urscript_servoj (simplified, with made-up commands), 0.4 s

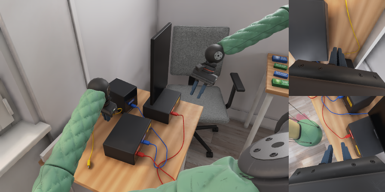R joints 99 60 -124 124 96 -43 -52, 592 -201 939, -3 46 -88, 96 27 11, 27. L joints 45 43 -54 106 58 -87 -19, 767 198 888, 16 -14 -98, 92 37 10, 3. Torso joints 762. Base. Camera 89 499 1596, 62 -47 -63, -61 -79 -1
right: servoj([1.7239, 1.0470, -2.1572, 2.1717, 1.6833, -0.7428, -0.9137])
right: rq_move(192)
left: servoj([0.7893, 0.7494, -0.9481, 1.8457, 1.0119, -1.5108, -0.3277])
left: rq_move(248)
set_torso([0.762])
set_base([0.000, 0.000, 0.0000])

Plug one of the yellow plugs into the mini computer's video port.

right: servoj([1.7294, 0.9432, -2.1672, 2.1440, 1.7139, -0.7323, -0.5685])
left: servoj([0.8038, 0.6862, -0.9611, 1.8636, 0.9440, -1.3636, -0.4839])
left: rq_move(255)
set_base([0.000, 0.000, 0.0001])
